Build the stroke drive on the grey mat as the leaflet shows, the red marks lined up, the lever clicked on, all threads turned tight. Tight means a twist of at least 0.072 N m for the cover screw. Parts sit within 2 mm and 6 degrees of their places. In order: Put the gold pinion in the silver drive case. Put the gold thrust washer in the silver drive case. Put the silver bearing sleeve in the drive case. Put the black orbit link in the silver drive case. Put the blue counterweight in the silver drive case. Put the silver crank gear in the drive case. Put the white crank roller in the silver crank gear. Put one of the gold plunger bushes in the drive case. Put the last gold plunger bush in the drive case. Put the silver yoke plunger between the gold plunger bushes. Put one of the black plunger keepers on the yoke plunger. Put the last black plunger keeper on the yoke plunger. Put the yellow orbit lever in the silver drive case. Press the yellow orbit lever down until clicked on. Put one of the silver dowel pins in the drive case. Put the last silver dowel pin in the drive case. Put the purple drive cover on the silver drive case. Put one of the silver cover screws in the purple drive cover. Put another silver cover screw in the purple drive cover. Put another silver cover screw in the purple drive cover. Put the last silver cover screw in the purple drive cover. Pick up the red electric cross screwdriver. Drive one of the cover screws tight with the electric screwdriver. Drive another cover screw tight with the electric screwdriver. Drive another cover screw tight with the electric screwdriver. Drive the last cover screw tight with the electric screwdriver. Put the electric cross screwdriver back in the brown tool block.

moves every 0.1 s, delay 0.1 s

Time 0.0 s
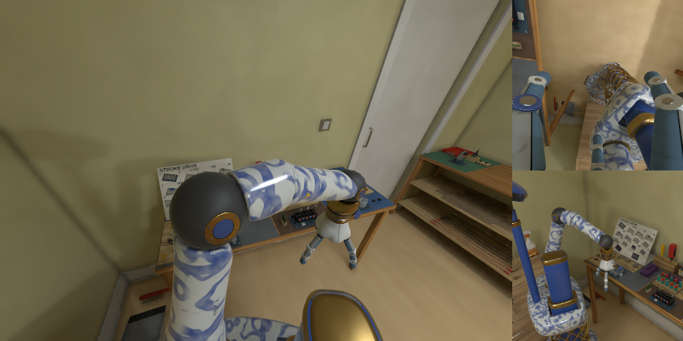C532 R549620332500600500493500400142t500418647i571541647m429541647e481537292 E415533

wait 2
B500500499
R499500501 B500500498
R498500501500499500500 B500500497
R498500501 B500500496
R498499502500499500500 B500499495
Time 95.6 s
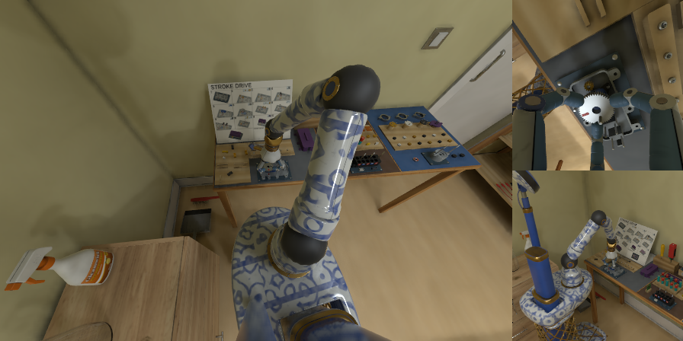C557 R510672369495600497576506565040t500471632i524513632m476513632e540546328 E486557

R500503501
R500502500
R500502500
R500502500
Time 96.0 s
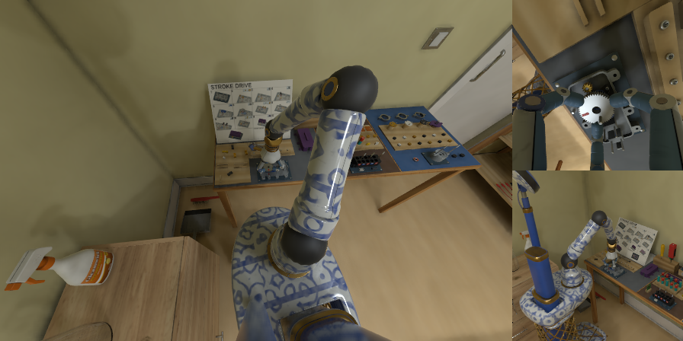C557 R510673369495600497576506565040t500471632i524513632m476513632e540547328 E486557

R500503500
R500504500
hold
hold
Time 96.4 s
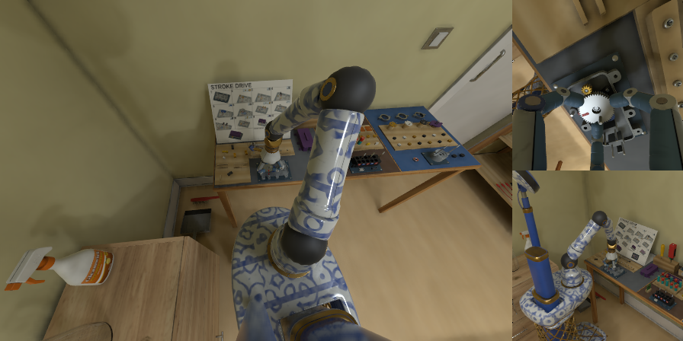C557 R510675369495600497576506565040t500471632i524513632m476513632e540547330 E486557

hold
Rt500506497i493496497m508496497
R500500500t500501500i499500500m501500500
Rt500499500i501500500m499500500
Rt500498500i501501500m499501500
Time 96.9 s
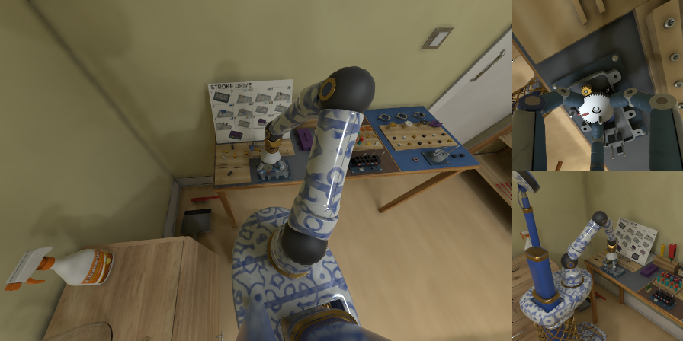C557 R510675369495600497576506565041t500471632i524513633m475514632e540548330 E486557

hold
hold
R500495500
R500488499
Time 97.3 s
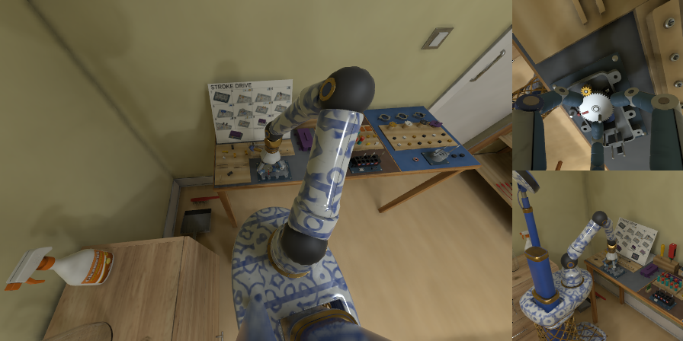C557 R510675369495600497576506565044t500469632i525514633m474515632e540548330 E486557

R498481500501501499500i501501500
R494476502501501498500t500501500
R489477504501500498500
R487481505502500498500
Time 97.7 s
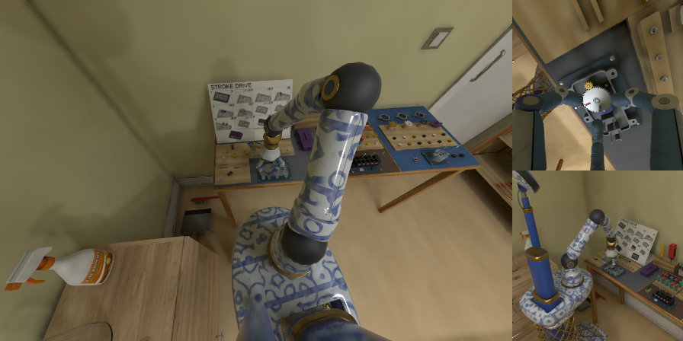C557 R509667370497600498576504565044t500469632i526514633m474515632e539543325 E486557

R489486505502500498500
R494494502
hold
hold
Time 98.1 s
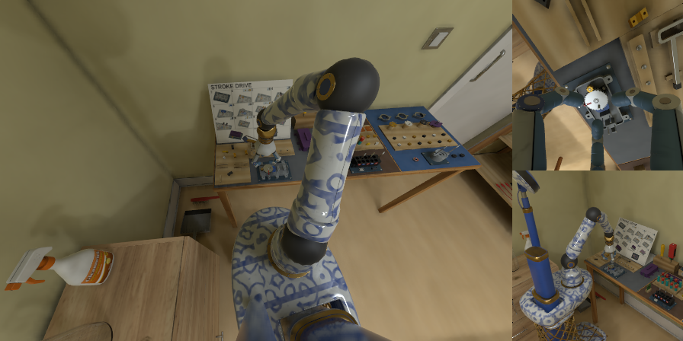C557 R504662371500600500576500565044t500470632i526515633m474515632e535541322 E486557

hold
Rt500498503i502501502m498502503
Rt500488510i511507510m488507510
Rt500473514i528516515m472516515
Rt500460512i537522512m463521512
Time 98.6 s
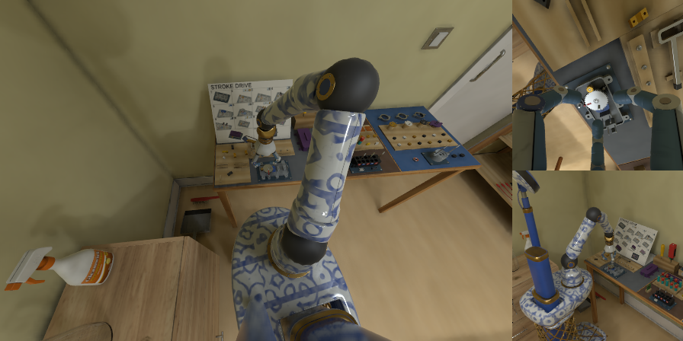C557 R504662371499600500576500565051t500467636i529516636m471517636e535541322 E486557

Rt500464506i533519505m467519505
Rt500475500i521512499m479512499
Rt500487498
hold
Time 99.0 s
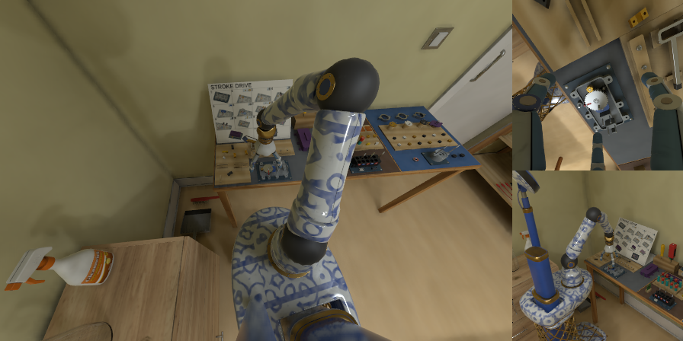C557 R504662371499600500576500565142t500422648i569540647m431540647e535541322 E486557

hold
R492495502t500510500i496498500m505497500e501501502
R483492505t500514500i491495500m510494500e496502504
R472497509i490495500m510494500e488506511
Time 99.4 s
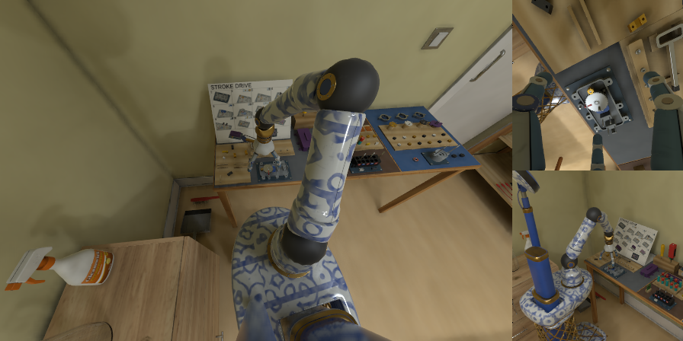C557 R502660372499600500576500565140t500424647i568539647m432539647e535541323 E486557

R460504513t500507499i491495499m509495499e481512518
R451508516500499500500t500505500i491495499m510495500e476518523
R446508517t500505500i491495500m510494500
R444508517t500505500i490494500m511494500
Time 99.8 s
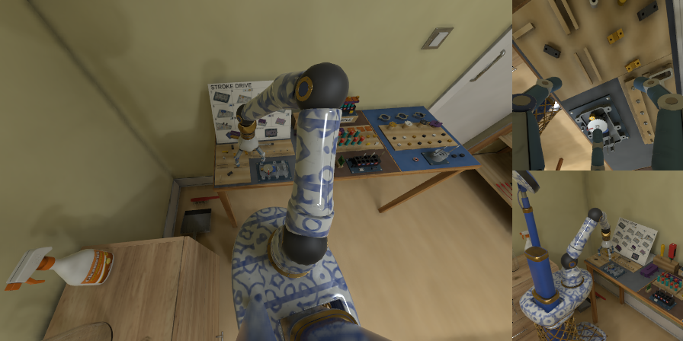C557 R483662378500600500576500565113t500435647i556533647m445532647e527546330 E486557

R445509517t500506500i490494500m510494500
R451509515t500507500i490494500m510494500
R459508512t500508500i490494500m510494500
R472510509t500508500i490494500m510494500
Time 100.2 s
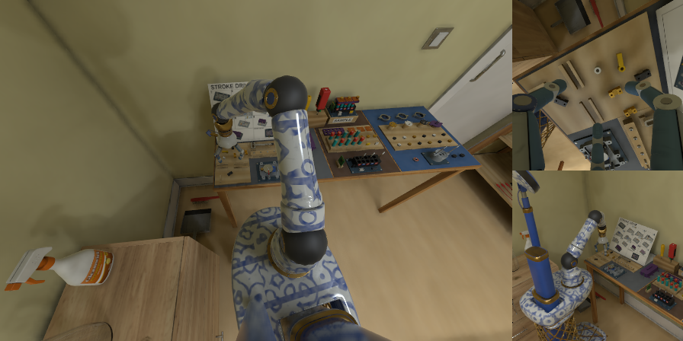C557 R463666384500600499576500565093t500441647i546527647m455526647e513557339 E486557

R484512506t500508500i490494500m510494500
R493508503t500508500i490494500m510494500
Rt500510500i489494500m511494500
Rt500512500i489494500m511494500
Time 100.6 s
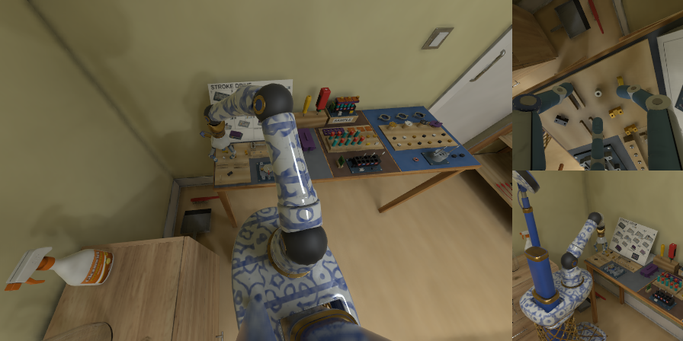C557 R454670387500600500576500565069t500451647i535520647m467519647e507563342 E486557

Rt500512500i489494500m511494500
Rt500512500i489494500m511494500
Rt500512500i489493500m510494500
Rt500512500i495497500m505497500
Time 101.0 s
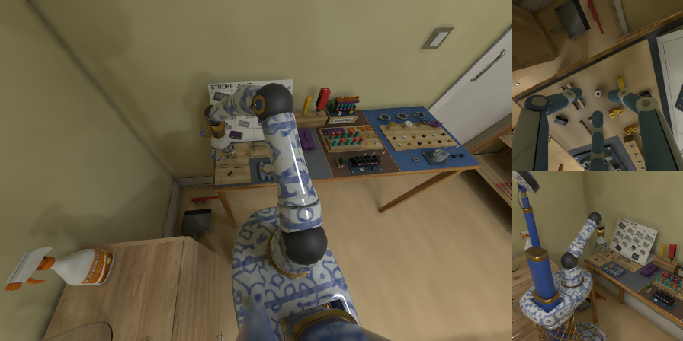C557 R454670387500600500576500565037t500467647i521512647m481511647e507563342 E486557

Rt500512500i495497500m504498500
Rt500507500i498499499m502499499
Rt500504498i490494496m509495496
Rt500502500i499499500m500499500
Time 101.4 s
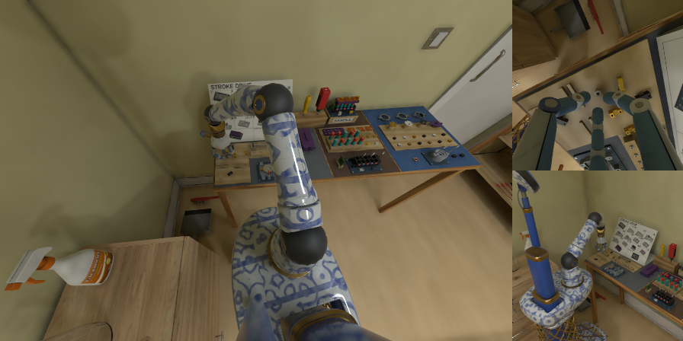C557 R454670387499600500576500565021t500479647i515509647m486508647e507563342 E486557

Rt500503499i497499499m502498499
Rt500509497i492495495m508495495
Rt500500501i502501501m498502501
Rt500500501i501500500m500501500
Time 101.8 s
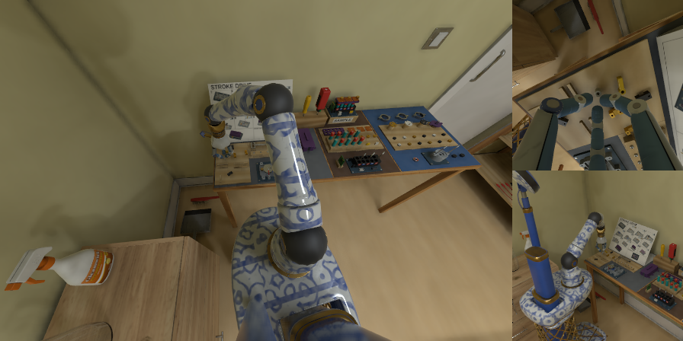C557 R454670387499600500576500565007t500485644i508505643m492504643e507563342 E486557

Rt500498502i506504503m493504503
Rm496502502
hold
hold
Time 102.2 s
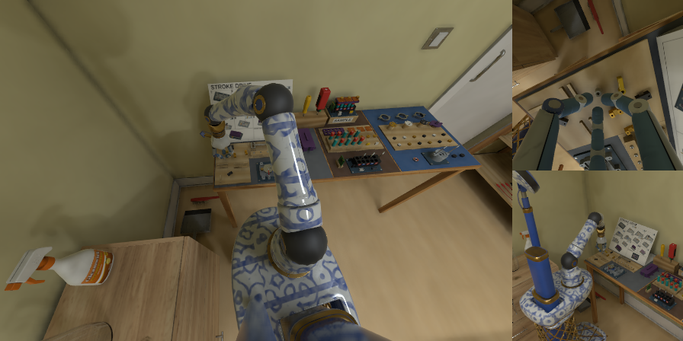C557 R454670387499600500576500565015t500483646i513507646m487507646e507563342 E486557

R497504501
R495509502499500500500e498510506
R496512502e499511507
R499512501
R500507500
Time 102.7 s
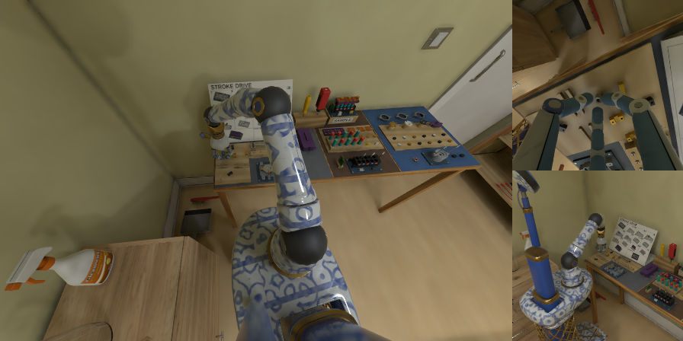C557 R453673387500600499576501565016t500484646i514508646m486508647e506566344 E486557

R500503500t500502500i499499500m503498500
Rt500505500i497498500m504497500
Rm505497500
Rt500505500i497498500m505497499
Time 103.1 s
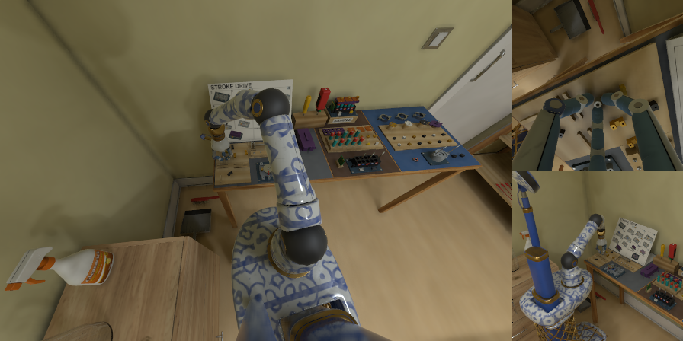C557 R453676387500600499576501565013t500485646i513508646m488507647e505567345 E486557

Rt500499500i499499500m501500499
Rt500503498i496498498m505497497
R500499500t500505497i493496496m507496496
R501494499
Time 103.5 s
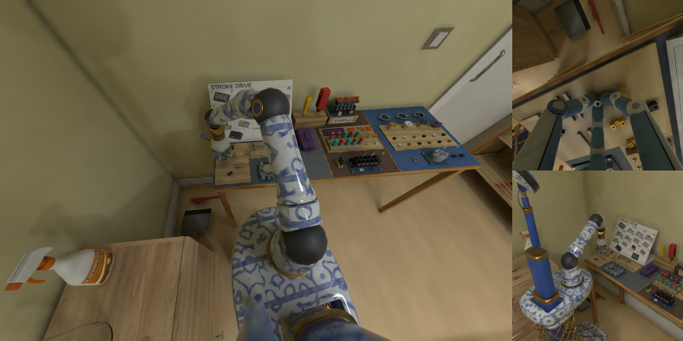C557 R453676387499600499576501565010t500487647i512507647m490506647e505567345 E486557

R503489498
R512485496
R524484493500501500500t500505498
R539487488
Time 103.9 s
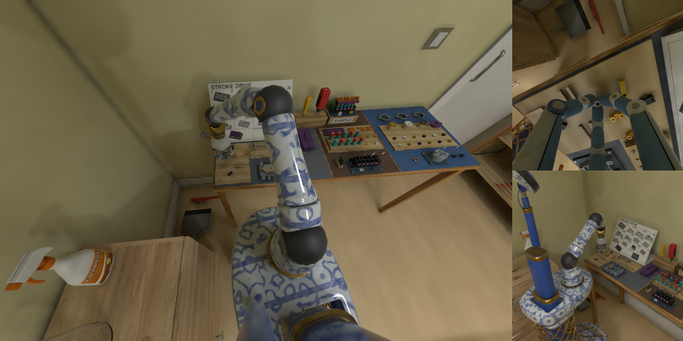C557 R455672386499600499576501565008t500488646i511506646m491506646e508563343 E486557

R552491484500502500500
R560492482500503500500e537474481
R564492480e538475478
R564492480499502500500e535477476
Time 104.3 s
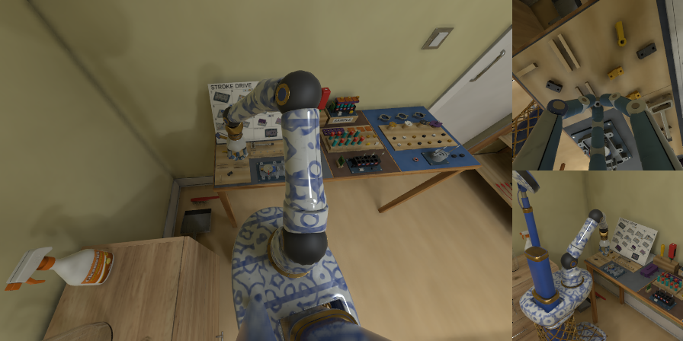C557 R476667380499600501578501563008t500488646i511506646m491506646e521551335 E486557

R562492480499503500500e532479475
R556493483e527484476
R547496486499502499500m505495497e521489480
R533502490
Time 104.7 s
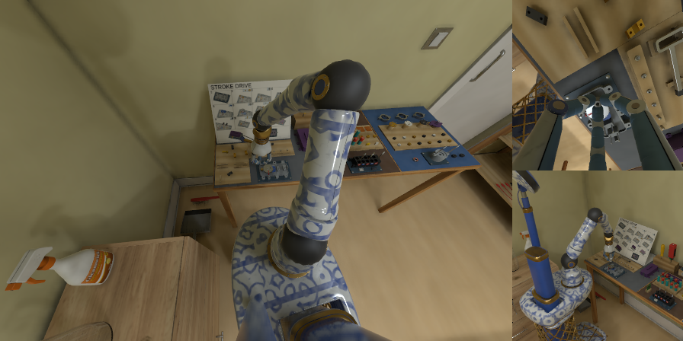C557 R500664373498600501579501561008t500488646i511506646m491506646e535542324 E486557

R520507494
R509506497
hold
hold
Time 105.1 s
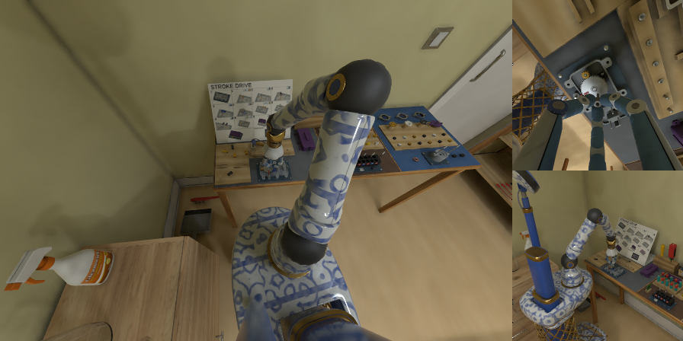C557 R513665369499600500580501560008t500488646i511506646m490505646e539541321 E486557

hold
R501502501500500501500
R501504501
R501504501
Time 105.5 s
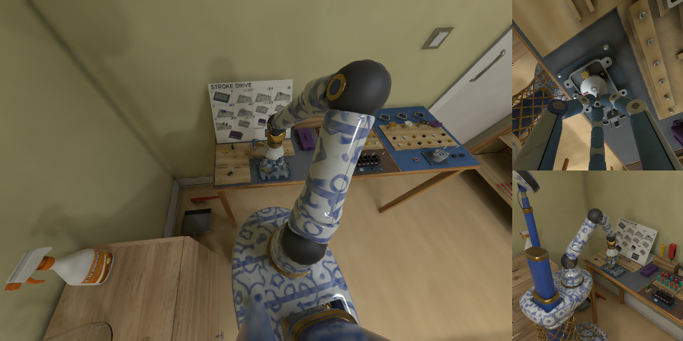C557 R513666369498600500580502560008t500488646i511506646m490505646e540541322 E486557

R500503500
R500502500
R500502500
R499503500
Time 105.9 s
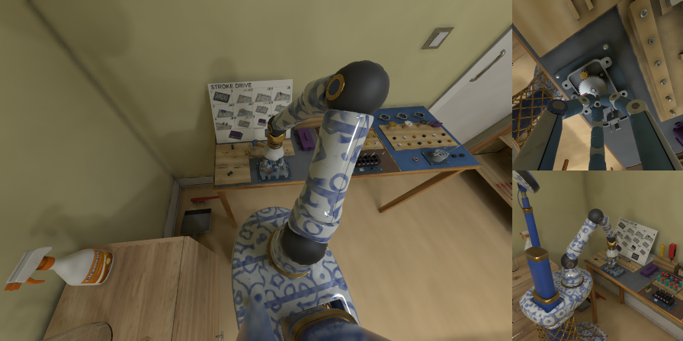C557 R513667369498600500580502560008t500488646i511506646m490505646e540542323 E486557

R499504500
R500505500i495496497m506496497
R500505500
hold
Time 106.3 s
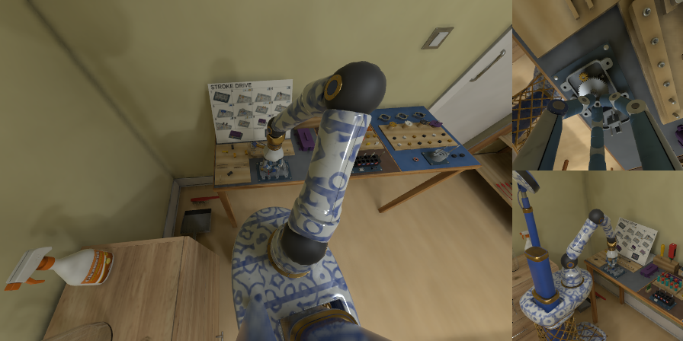C557 R513669369498600500580502560008t500488646i511506646m490505646e540543324 E486557

hold
hold
Rt500503499i498498499m503498499
Rt500501500i499500500m500500501
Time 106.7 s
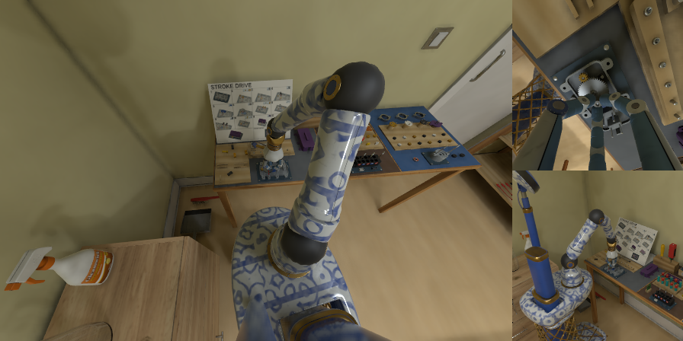C557 R513669369498600500580502560008t500488646i511506646m490505646e540543324 E486557

Rt500499500i501501500m499500500
Rt500498500i501501500m499501500
Rt500497500i502501500m498501499
hold
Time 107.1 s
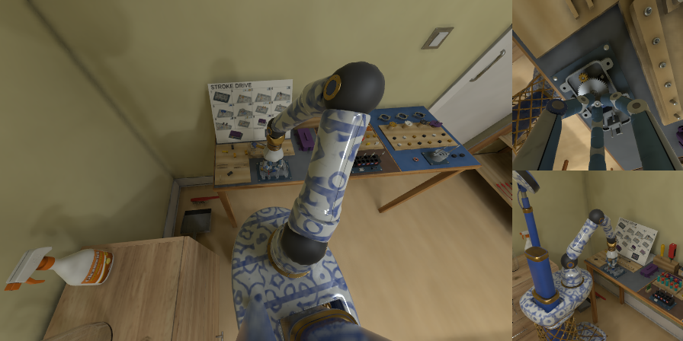C557 R513669369498600500580502560011t500486647i512507646m489506647e540543324 E486557

Ri502501500m497502500
hold
R499494500t500496500i503502500m496503500
R497483501
R487480507500494500500
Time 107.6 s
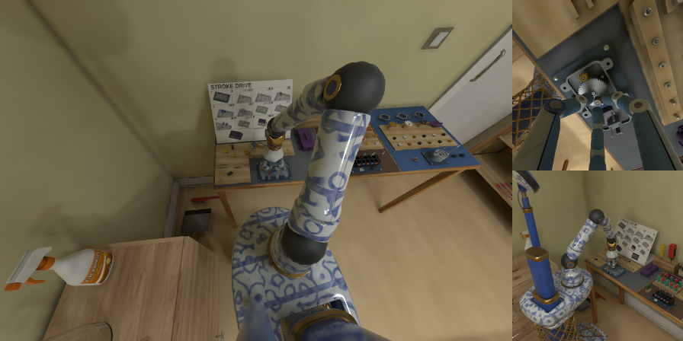C557 R513668369498600500580502560017t500484647i514508646m486508647e539543324 E486557

R470487516500483500500
R458496522500472500500i501500500e493515522
R453501525500464500500e492522529
R452503526501460500500e488525531
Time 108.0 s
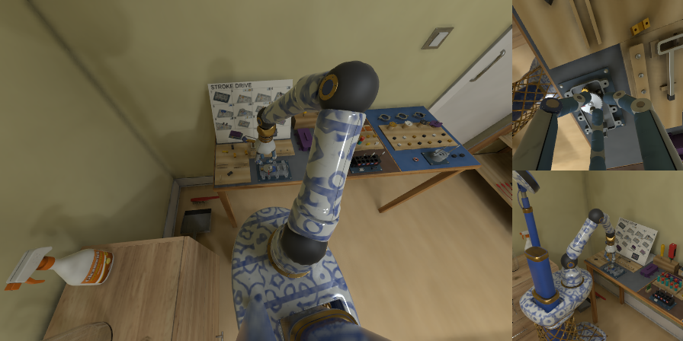C557 R504663374498600500568501573022t500481647i516509646m483510647e537544327 E486557

R451504525501459500500e485528530
R452503524501462500500e483529528
R456503523501467500500
R465506519501476500500
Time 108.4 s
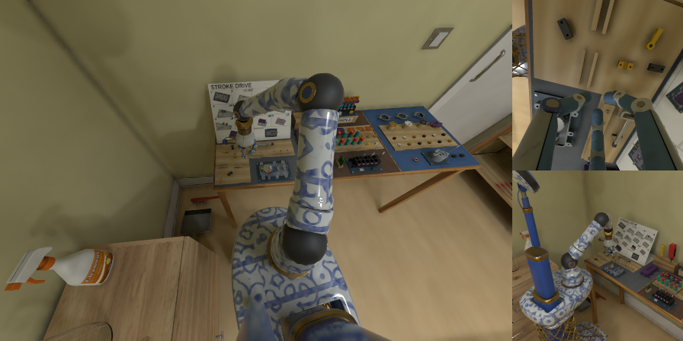C557 R480664386499600499508501600023t500480647i516509646m483510647e531557340 E486557

R476511513500485500500
R487510507500493500500
hold
R499500500
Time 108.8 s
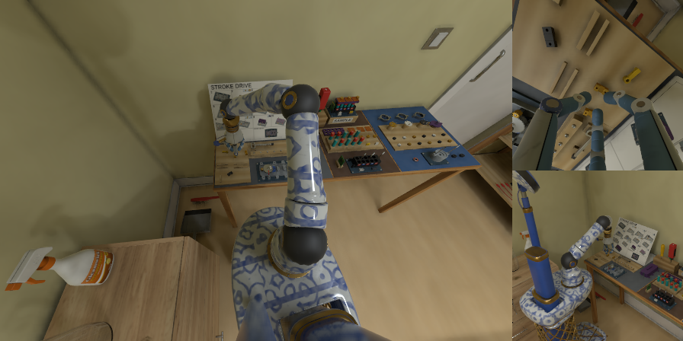C557 R469668392500600498483502598023t500480647i516509646m483510647e524566347 E486557

hold
hold
R499505494501500500500
R498510489
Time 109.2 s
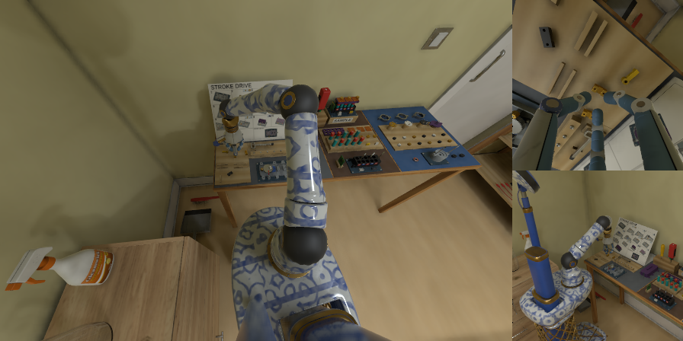C557 R468668392500600499482501598023t500480647i516509646m483510647e523566347 E486557

R498510490501500501500
R498509493
R499510496
R500510498
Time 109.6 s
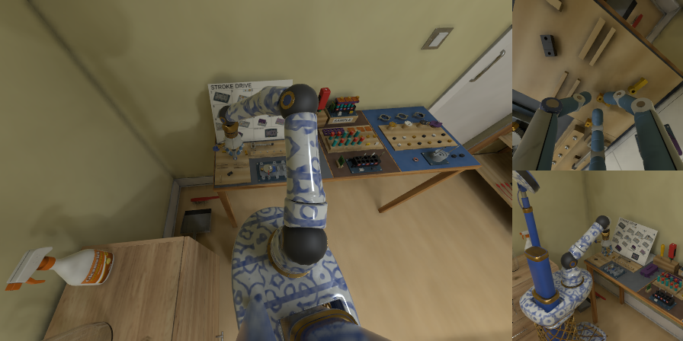C557 R467672389499600500482500598023t500480647i516509646m483510647e523566346 E486557

R500507499
R500503500t500504500i498499500m502499500
R500501500t500506500i496498500m504497500
hold
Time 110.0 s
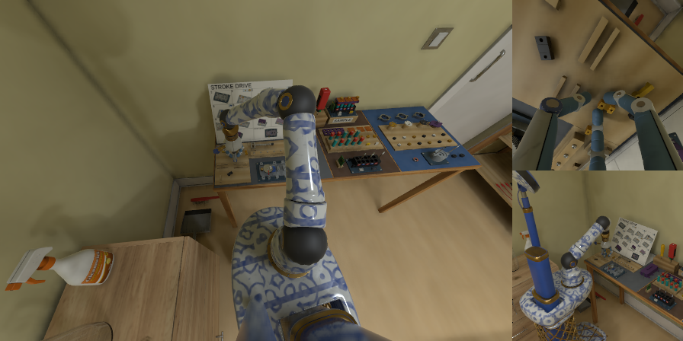C557 R467676388499600500482500598023t500481647i516509646m483510647e522567347 E486557

Rt500506500i496498500m505497500
Rt500506500i496498500m505498500
Rt500506500i500501500m501500500
Rt500506500i500501500
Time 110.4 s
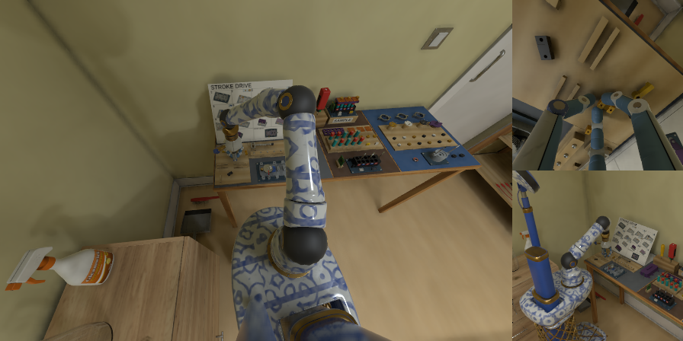C557 R467676388499600500482500598012t500488647i513507647m487507647e522567347 E486557

Ri498500499m503499499
Rt500503498i493496497m507497497
Rt500502497i492496496m508496496
R500500500i492496497
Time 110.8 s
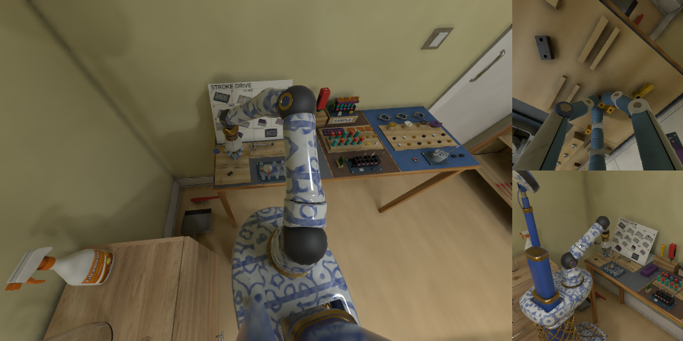C557 R467676388499600500482499598008t500494647i514507647m488506647e522567347 E486557

R501495499
R503489498m507498497
R511483496500501500500i493499497
R521480493e518483488
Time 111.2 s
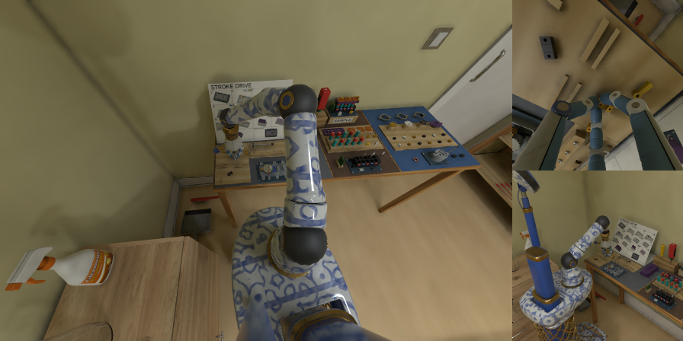C557 R468674387499600500482500598006t500494645i513505647m488505646e523565346 E486557

R534482486500501500500t500501500e527478483
R546485481e532475478
R554486478499502500500e534474473
R559488476499503499500m507499497e534475469
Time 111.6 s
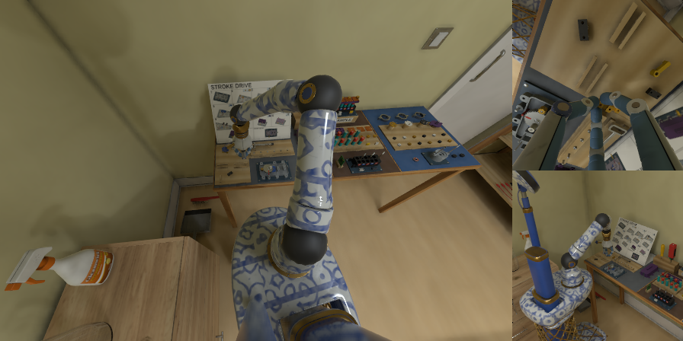C557 R482666382499600501483499599006t500494645i513505647m488505646e534555338 E486557

R560491476499502499500i493498497
R558494477499502500500
R552497478498502500500
R544500482
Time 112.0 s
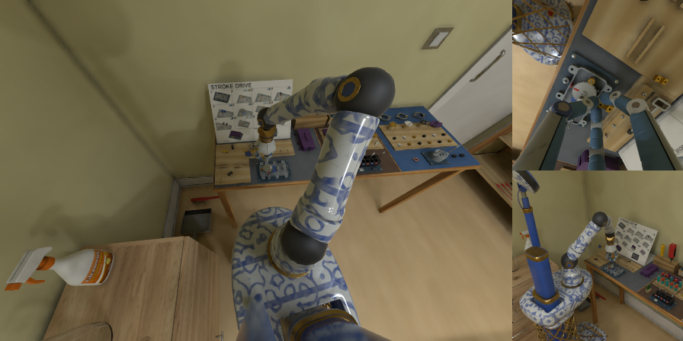C557 R505662373499600501487499599006t500494645i513505647m488505646e548545324 E486557

R530505488
R518509493
R508507497
R503502499500501499500
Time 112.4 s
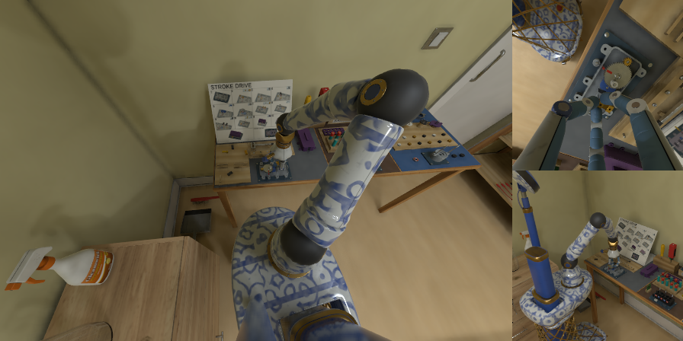C557 R522663366499600500488500599006t500494645i513505647m488505646e553543318 E486557

hold
hold
R500501501503497501500
R500502502506496503500
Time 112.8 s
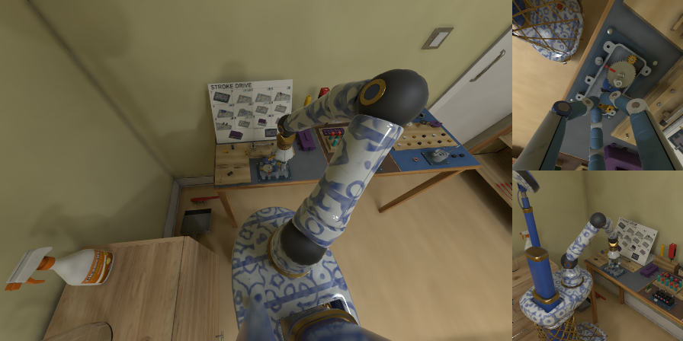C557 R523664366499600500489500599006t500494645i513505647m488505646e553543318 E486557

R500502501505497502500
R500502500
R500502501500500500500
R500503500e504504503
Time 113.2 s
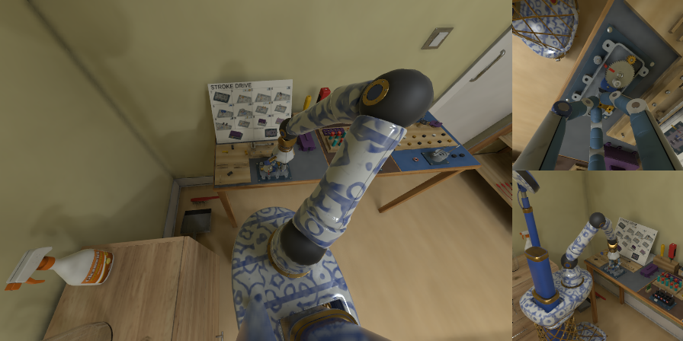C557 R523665367497600506484494599006t500494645i513505647m488505646e554542316 E486557

R500505500
R500506500
R500506500
R500506500
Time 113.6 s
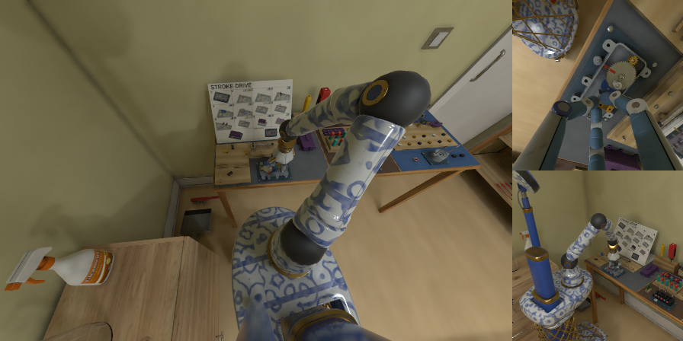C557 R523667367497600505485494599006t500494645i513505647m488505646e555543318 E486557

hold
R500501500
hold
Ri492498497
